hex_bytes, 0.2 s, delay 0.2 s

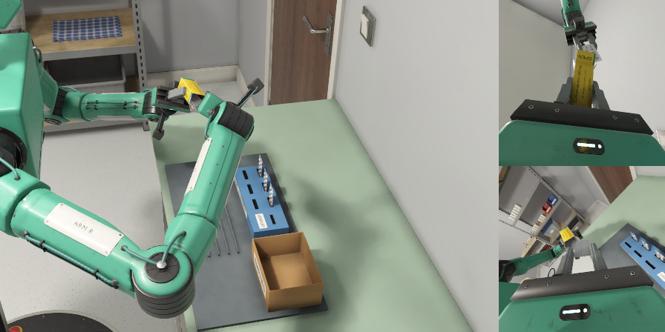R -55 862 1327, -16 40 90, 84 53 -9, 34. L -129 906 1454, 50 -59 -63, 86 41 30, 36. Base. Camera 1214, 1 61 79, 100 -2 0

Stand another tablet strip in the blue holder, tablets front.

801951A6759F6BA9D3B68800800800800800800B76800800800
